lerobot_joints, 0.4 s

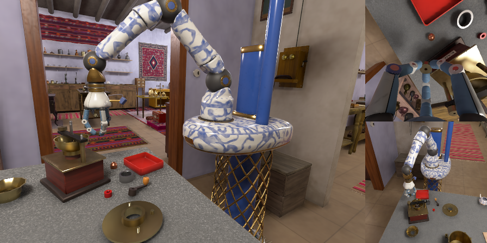R joints 9 37 -8 98 8 47 -62, 530 -117 934, -1 2 -100, 75 66 1, 20, tips 0 -18 146, 15 9 146, -16 9 146. Torso joints 573. Base. Camera 641 644 1140, -52 -83 -22, -85 53 4
{"j1.pos": 8.8, "j2.pos": 36.9, "j3.pos": -7.7, "j4.pos": 97.6, "j5.pos": 7.7, "j6.pos": 46.8, "j7.pos": -61.6, "grip.pos": 14, "thumb_x.pos": 0.0, "thumb_y.pos": -17.6, "thumb_z.pos": 145.6, "index_x.pos": 15.1, "index_y.pos": 8.6, "index_z.pos": 146.0, "middle_x.pos": -16.2, "middle_y.pos": 9.1, "middle_z.pos": 146.2, "t1.pos": 573.2, "forward.pos": 0.0, "left.pos": 0.0, "turn_left.pos": 0.0}

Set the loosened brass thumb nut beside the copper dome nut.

{"j1.pos": 4.2, "j2.pos": 45.6, "j3.pos": -17.1, "j4.pos": 99.1, "j5.pos": 20.7, "j6.pos": 39.2, "j7.pos": -25.4, "grip.pos": 3, "thumb_x.pos": 0.0, "thumb_y.pos": -4.8, "thumb_z.pos": 139.5, "index_x.pos": -4.0, "index_y.pos": -1.2, "index_z.pos": 135.1, "middle_x.pos": 4.7, "middle_y.pos": -2.1, "middle_z.pos": 134.1, "t1.pos": 572.9, "forward.pos": -0.1, "left.pos": 0.2, "turn_left.pos": 0.0}
